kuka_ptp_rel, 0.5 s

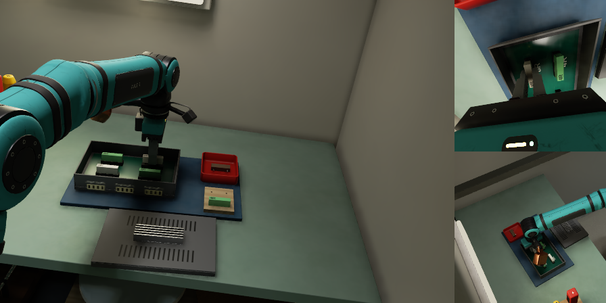R joints 29 25 78 0 77 -106, 794 -409 56, 0 0 -100, -97 23 0, 11. Camera -189 -276 653, 83 -27 -49, -24 -96 12

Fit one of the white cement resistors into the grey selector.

PTP_REL {A1 -0.01, A2 0.16, A3 0.11, A4 0.00, A5 -0.21, A6 0.01}
GRIP(0.0)
